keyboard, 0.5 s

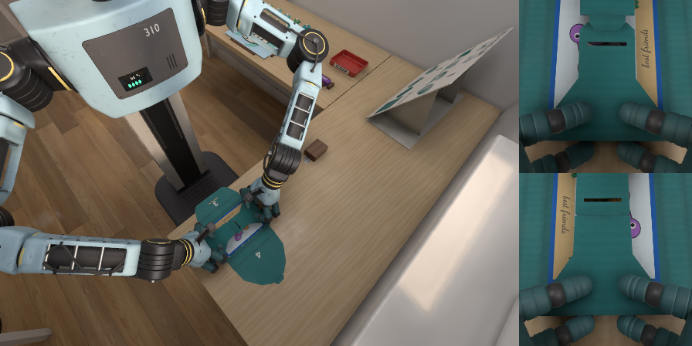R -126 683 149, 35 88 31, 66 0 -75, 18, tips 19 -17 109, 19 17 109, -19 17 109, -19 -17 109. L -15 685 249, -36 88 -31, -66 0 75, 19, tips 19 18 109, 19 -18 109, -19 -17 109, -19 17 110. Base. Camera 694, 0 87 49, 100 0 0

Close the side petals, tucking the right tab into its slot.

R> d4 f1 w4 L> a5 f1 s4 x1 thumb 0 -1 0
